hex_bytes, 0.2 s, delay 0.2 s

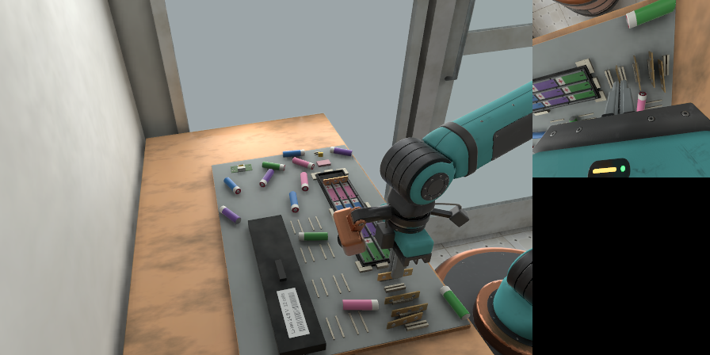R 209 585 501, 0 100 0, 17 0 -99, 1. Camera 648, -3 58 81, 100 6 0

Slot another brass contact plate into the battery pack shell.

7F652F7FC7FA8047E2FF2
